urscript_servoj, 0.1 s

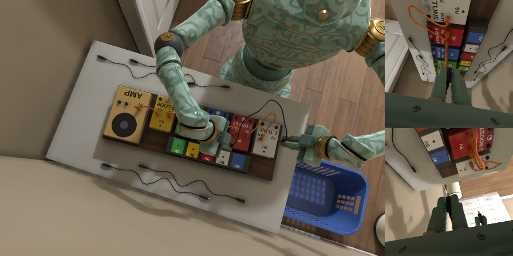R joints 119 34 -78 72 154 -106 -11, 609 -130 1076, 1 57 -82, -100 3 0, 10. L joints 119 31 -79 86 151 -96 -7, 546 41 1074, -5 -58 -82, 100 -9 1, 10. Torso joints 195. Base. Camera 737 -212 1944, -17 -5 -98, -29 96 0
servoj([2.0701, 0.6012, -1.3669, 1.2511, 2.6851, -1.8497, -0.1893]) # right
rq_move(232) # right
servoj([2.0854, 0.5332, -1.3784, 1.4953, 2.6324, -1.6706, -0.1176]) # left
rq_move(232) # left
set_torso([0.195])
set_base([0.000, 0.000, 0.0000])

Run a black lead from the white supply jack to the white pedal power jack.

servoj([1.9753, 0.5878, -1.3434, 1.2308, 2.5926, -1.7680, -0.2725]) # right
rq_move(255) # right
servoj([2.0044, 0.5111, -1.3787, 1.4676, 2.5440, -1.6208, -0.1780]) # left
rq_move(254) # left
